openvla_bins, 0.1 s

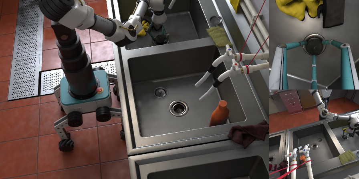R 157 -314 1972, 11 58 81, 98 -17 -1, 66, tips 0 -38 199, 34 20 199, -36 21 199. Base. Camera 1441, -8 -59 -81

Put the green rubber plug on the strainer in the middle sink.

128 129 129 128 128 128 76 128 128 128 128 128 128 128 128 128 128 128 128
